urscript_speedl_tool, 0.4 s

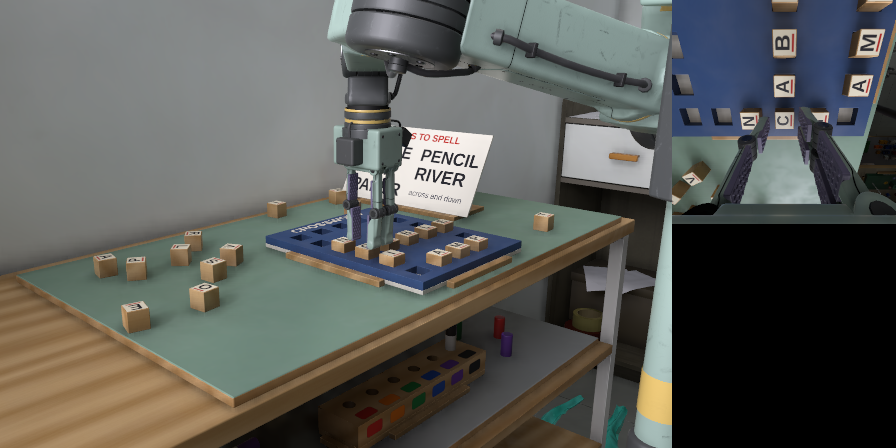R 42 265 930, 0 100 0, 72 0 -70, 36. Base. Camera 335, 0 27 96, 100 1 0

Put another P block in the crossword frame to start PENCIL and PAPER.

speedl(in_tool([-0.129, -0.109, -0.031, 0.01, 0.00, 0.29]), a=5)
rq_move(170)
set_base([0.000, 0.000, 0.000])
